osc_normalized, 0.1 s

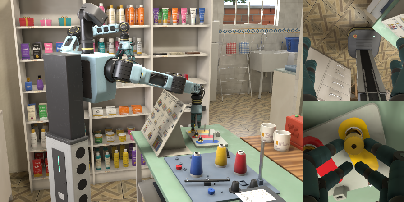R 590 -319 63, 1 0 -100, 89 45 0, 22, tips 18 -19 131, 19 20 131, -19 9 128, -19 -9 128. L 472 147 417, 0 0 -100, 0 -100 0, 112, tips 19 66 131, 19 -66 131, -19 -66 131, -19 66 131. Base. Camera -1008 -1306 672, 75 62 -24, 64 -77 -1

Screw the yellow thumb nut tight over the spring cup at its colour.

[-0.024, -0.001, 0.000, 0.004, -0.001, -0.341, 0.87, 0.000, 0.000, 0.000, 0.000, 0.000, 0.000, 0.000, 0.000, 0.000, 0.000, 0.000, 0.000, 0.000, 0.000, 0.000, 0.000, 0.000, 0.000, -1.00, 0.000, 0.000, 0.000, 0.000, 0.000, 0.000, 0.000, 0.000, 0.000, 0.000, 0.000, 0.000, 0.000, 0.000, 0.000]
